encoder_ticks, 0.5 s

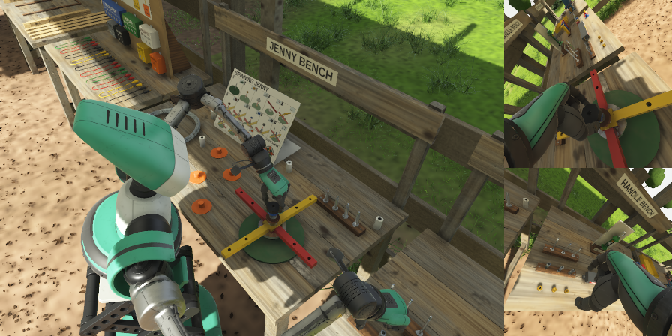R joints 112 76 -73 87 87 -81 6, 556 -441 284, 0 0 -100, 100 9 0, 42, tips 15 7 125, 15 86 125, 6 43 74, -10 41 65, -21 39 59. L joints 135 48 -115 121 99 -44 16, 457 40 161, 1 0 -100, -57 82 0, 23, tips 18 -21 124, 14 -73 125, 6 -45 63, -10 -43 56, -22 -42 51. Torso joints 185. Base. Camera 199 -746 1081, 17 72 -67, 97 -22 0
3325,2910,1221,3039,3039,1129,2115,42,15,7,125,15,86,125,6,43,74,-10,41,65,-21,39,59,3582,2595,736,3428,3171,1553,2230,23,18,-21,124,14,-73,125,6,-45,63,-10,-43,56,-22,-42,51,185,0,0,2048

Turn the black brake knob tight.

3323,2910,1220,3038,3039,1130,2114,42,15,7,125,15,86,125,6,43,74,-10,41,65,-21,39,59,3550,2602,761,3413,3209,1546,2144,8,18,-58,111,20,-37,111,6,-45,63,-10,-43,56,-21,-41,52,186,0,0,2048
